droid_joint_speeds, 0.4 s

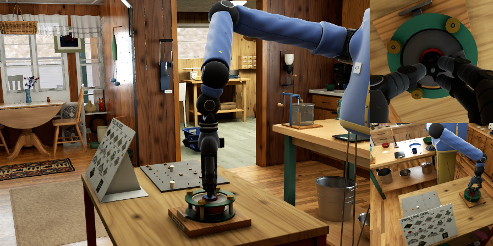R joints 106 4 -124 92 -57 15 -82, 760 109 972, 0 1 -100, -18 -98 -1, 15, tips 0 -19 177, 15 19 178, -15 18 178. Torso joints 802. Base. Camera 1013 1394 1396, -13 -98 -17, -99 14 -3

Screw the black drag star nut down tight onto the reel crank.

[-0.12, 0.07, 0.18, -0.04, -0.19, -0.10, 1.11, 0.96, 0.000, -0.006, 0.003, 0.000, 0.003, 0.003, 0.000, 0.003, 0.003, 0.000, 0.000, 0.000, 0.000]
